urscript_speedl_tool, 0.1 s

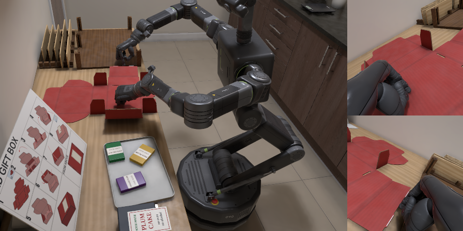R -203 822 1405, -5 93 -36, -93 -17 -33, 0, tips 21 44 80, 18 46 124, 6 44 74, -10 40 66, -22 39 60. L -165 838 1107, -14 93 33, 98 18 -8, 0, tips 21 -44 80, 17 -47 124, 6 -44 74, -10 -40 66, -22 -39 60. Base. Camera 853, 5 63 77, 100 -7 0

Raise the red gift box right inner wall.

speedl(in_tool([0.116, 0.035, -0.058, -0.01, 0.14, 0.01]), a=5) # right
rq_move(255) # right
set_thumb([0.000, 0.000, 0.000]) # right
set_index([-0.009, 0.012, -0.003]) # right
set_middle([0.000, 0.000, 0.000]) # right
set_ring([0.000, 0.000, 0.000]) # right
set_little([0.000, 0.000, 0.000]) # right
speedl(in_tool([0.000, 0.000, 0.000, 0.00, 0.00, 0.00]), a=5) # left
rq_move(255) # left
set_thumb([0.000, 0.000, 0.000]) # left
set_index([-0.006, -0.023, 0.005]) # left
set_middle([0.000, 0.000, 0.000]) # left
set_ring([0.000, 0.000, 0.000]) # left
set_little([0.000, 0.000, 0.000]) # left
set_base([0.000, 0.000, 0.00])
